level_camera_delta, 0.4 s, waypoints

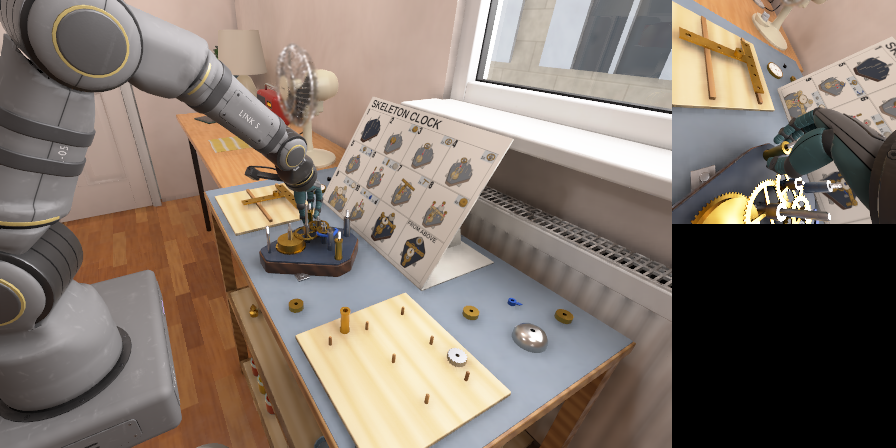R -56 368 674, 0 100 0, 40 0 92, 20, tips 12 23 105, 20 55 106, 5 57 106. Base. Camera 428, 0 50 87, 100 -1 0

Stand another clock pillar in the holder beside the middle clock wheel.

R500495501500499500505t500497500i499504500m500502500 B500500500
